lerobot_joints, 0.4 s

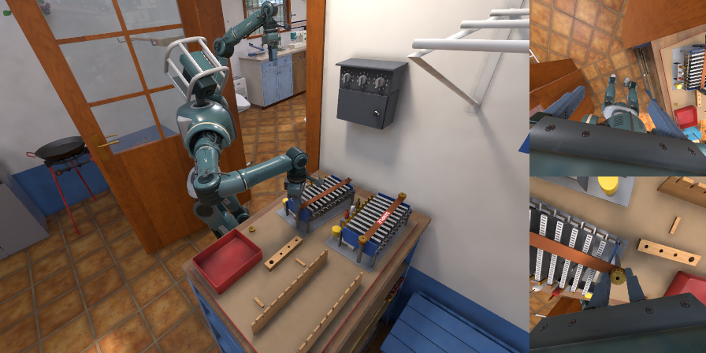R joints 51 90 -47 108 -89 94 -136, 359 -467 1041, 0 0 -100, -45 -89 0, 26. L joints 160 9 -135 55 -23 115 -148, 396 131 1448, 0 0 -100, 0 -100 0, 110. Torso joints 452. Base. Camera 191 -1169 1683, 7 82 -57, 99 -14 -9
{"right_j1.pos": 51.0, "right_j2.pos": 90.3, "right_j3.pos": -47.0, "right_j4.pos": 108.0, "right_j5.pos": -88.6, "right_j6.pos": 94.0, "right_j7.pos": -135.6, "right_grip.pos": 24, "left_j1.pos": 160.1, "left_j2.pos": 9.3, "left_j3.pos": -134.8, "left_j4.pos": 55.0, "left_j5.pos": -22.6, "left_j6.pos": 115.1, "left_j7.pos": -147.8, "left_grip.pos": 100, "t1.pos": 451.6, "forward.pos": 0.0, "left.pos": 0.0, "turn_left.pos": 0.0}

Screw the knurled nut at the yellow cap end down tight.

{"right_j1.pos": 50.2, "right_j2.pos": 90.2, "right_j3.pos": -46.2, "right_j4.pos": 107.9, "right_j5.pos": -88.5, "right_j6.pos": 94.0, "right_j7.pos": -100.8, "right_grip.pos": 0, "left_j1.pos": 160.1, "left_j2.pos": 9.3, "left_j3.pos": -134.8, "left_j4.pos": 55.0, "left_j5.pos": -22.6, "left_j6.pos": 115.1, "left_j7.pos": -147.8, "left_grip.pos": 100, "t1.pos": 451.6, "forward.pos": 0.0, "left.pos": -0.1, "turn_left.pos": 0.0}
